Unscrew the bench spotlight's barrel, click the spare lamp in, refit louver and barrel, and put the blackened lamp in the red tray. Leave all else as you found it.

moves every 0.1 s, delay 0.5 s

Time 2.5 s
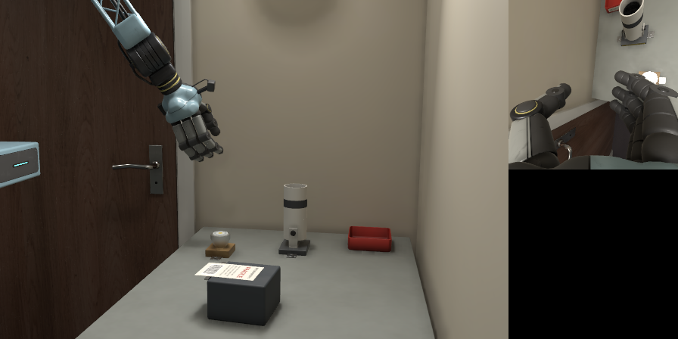C508 R470536622550578539487551415075t500447676i530545678m500545678r470545678e365393572

R549507483497496517500
R545509485493499517500
R539511489488502516500
R534513491484504515500
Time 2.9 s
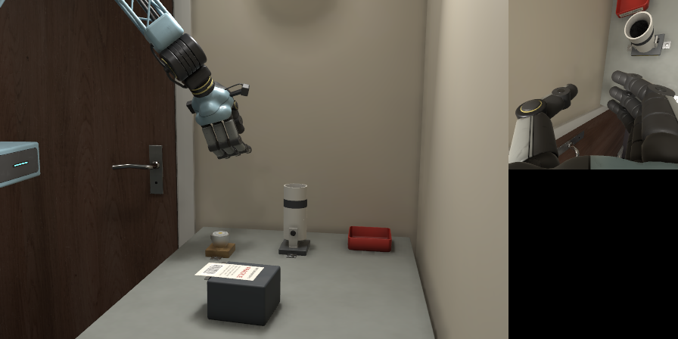C508 R489534616540572556489565424061t500458675i530542678m500542678r470542678e377401581

R529514493482507513500
R525515495480509511500
R520514497480510509500
R517513498480511507500
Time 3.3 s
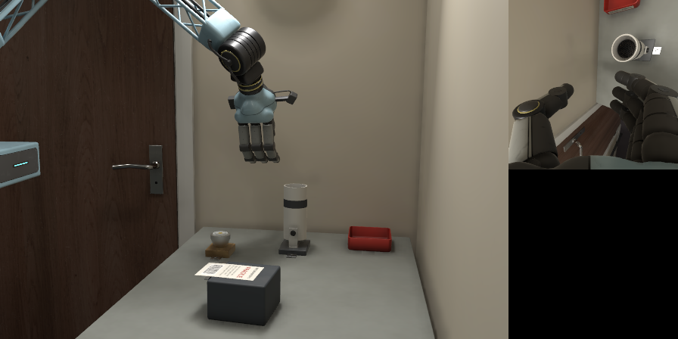C508 R507537609519582553478557421070t500452676i530546678m500546678r470546678e397414587

R513512498483510505500
R509510499486508503500
R506507499490506502500
R504505500493504501500
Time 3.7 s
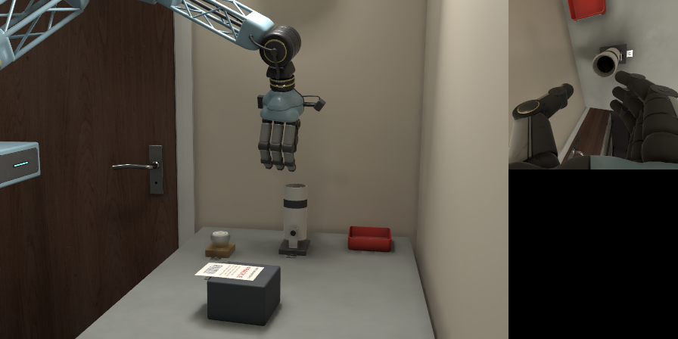C508 R519543605506596528461528412071t500452676i530546678m500546678r470546678e408431597

R502503500496502500500
hold
hold
hold
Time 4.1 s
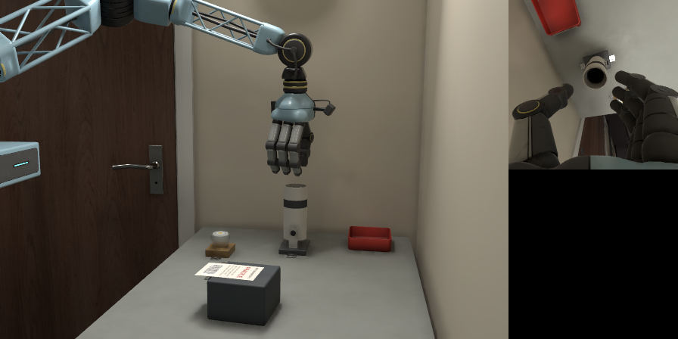C508 R524548604501600505448505415071t500452676i530546678m500546678r470546678e412446606

R500505500e501505503
R500512499
R500522499
R500528499
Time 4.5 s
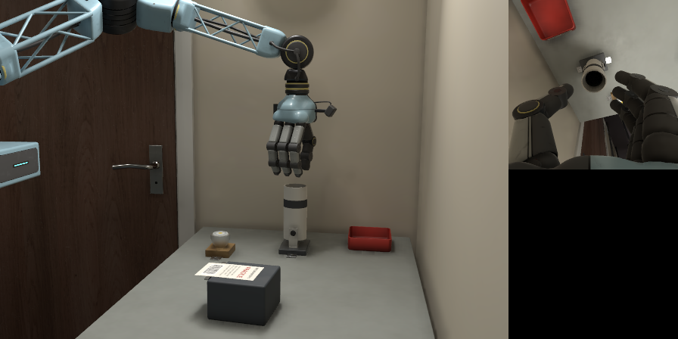C508 R524549604500600500446500416071t500452676i530546678m500546678r470546678e413450609

R500531499
R500529499
R500522499
R499516500t500502500i500498500m500498500r500498500e502510504
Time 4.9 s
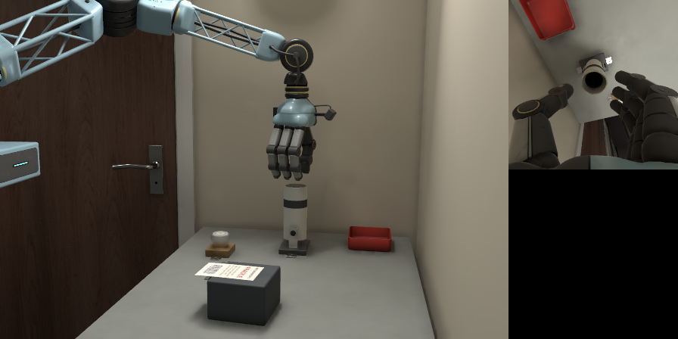C508 R524552604500600500446500416071t500452676i530546678m500546678r470546678e413452609

R500508500t500505500i500495500m500495500r500495500
R500504500t500509500i500491500m500491500r500491500
Rt500511500i500489500m500489500r500489500
Rt500501500i500499500m500499500r500499500
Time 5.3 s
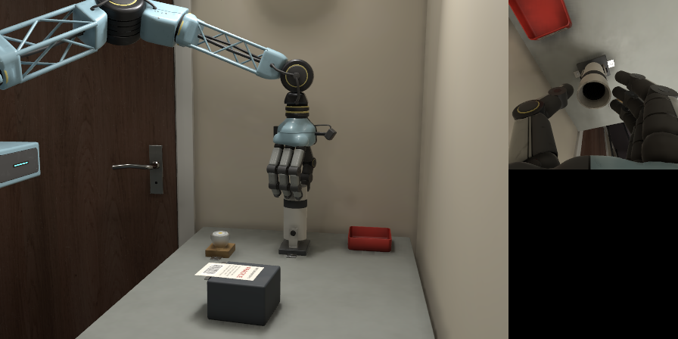C508 R524565604500600500446500416071t500452676i530546678m500546678r470546678e415457610

Rt500508498i500498499m500496499r500498499
Rt500523493i500491497m500488497r500491497
Rt500537486i500482495m500479495r500482495
Rt500537486i500483496m500477495r500483496
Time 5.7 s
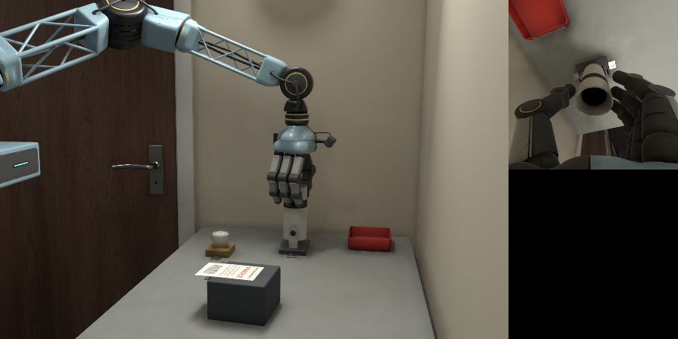C508 R525568604500600500446500416059t500457676i530540678m500540678r470540678e416459611

R498499498500497500500t500538485i500485497m500470493r500484497
R498499497500482500500t500538484m500468492r500483496e506481483
R498499498501465500500i500491498e510470471
R498498498501455500500i500492498
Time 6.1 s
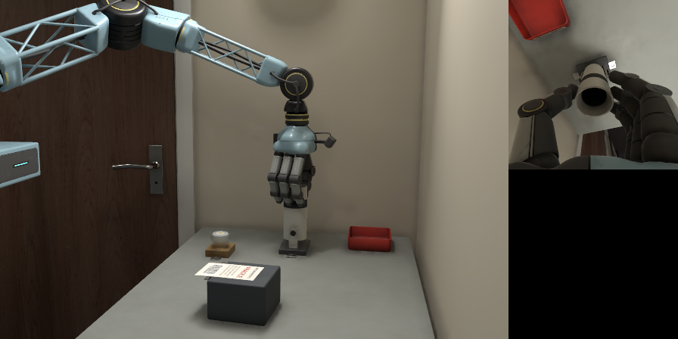C508 R525568604500600500446500416053t500463675i530532676m500540678r470532676e416459611

R498498498500453500500
R498498498500453500500
R498498497501452500500
R498498497501452500500
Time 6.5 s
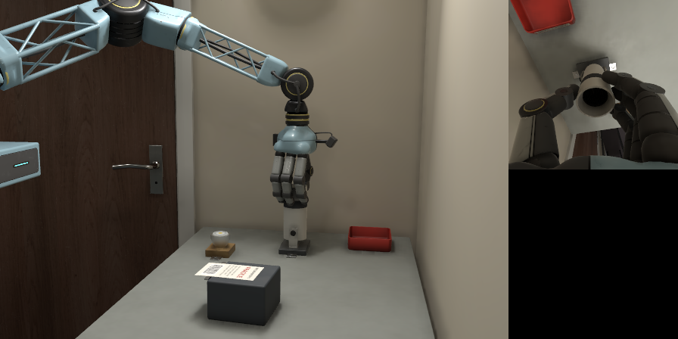C508 R525568604500600499460499408052t500465674i530522675m500540678r470528676e417457609

R499498496501452500500
R499498496501451500500
R500498496500451500500e506490483
R500498496500452500500e506491484
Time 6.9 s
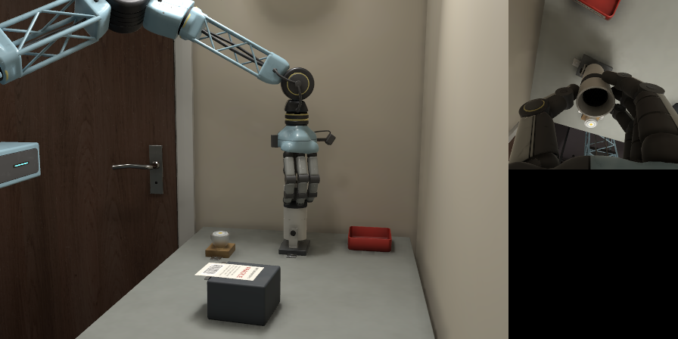C508 R524568605500600499533499406052t500465674i530522675m500540678r470528676e420448599

R501498496500452500500t500537486i500493498m500472494e507491482
R501498496501452500500t500532489i500496499m500475495r500487497e508491480
R502498496500451500500t500527492i500499500m500477496r500490498e508493480
R502498496500451500500t500523493i500501500m500478495r500492498e509494480
